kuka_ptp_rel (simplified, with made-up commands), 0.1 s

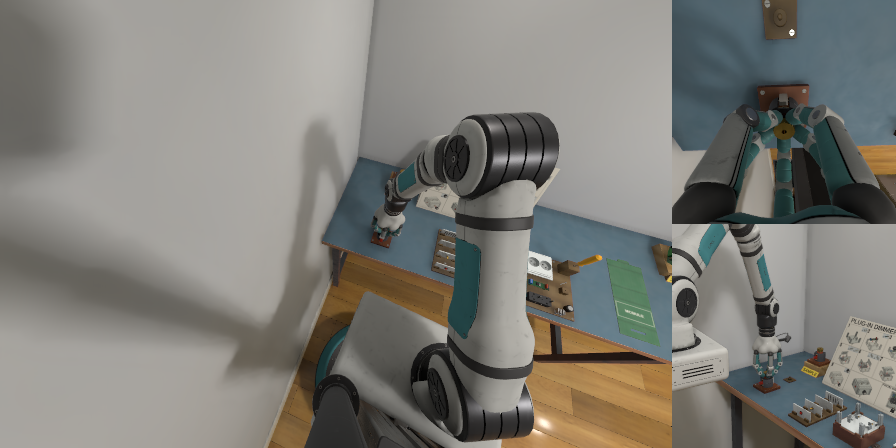R joints -29 42 112 0 26 170, 478 238 913, 0 0 -100, -78 -63 0, 18, tips 0 -17 146, 17 -6 146, 10 14 146, -10 13 147, -16 -5 146. Torso joints 810. Base. Camera 2 218 1738, 44 21 -87, 43 -90 0

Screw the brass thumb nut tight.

PTP_REL {A1 0.02, A2 0.04, A3 -0.08, A4 0.02, A5 0.12, A6 -0.44}
GRIP(2.9)
SET_thumb({thumb_x 0.0, thumb_y -1.9, thumb_z 1.3})
SET_index({index_x 4.3, index_y -1.8, index_z 3.0})
SET_middle({middle_x 2.0, middle_y 3.2, middle_z 2.2})
SET_ring({ring_x -3.6, ring_y 3.3, ring_z 3.0})
SET_little({little_x -3.9, little_y -1.0, little_z 2.5})
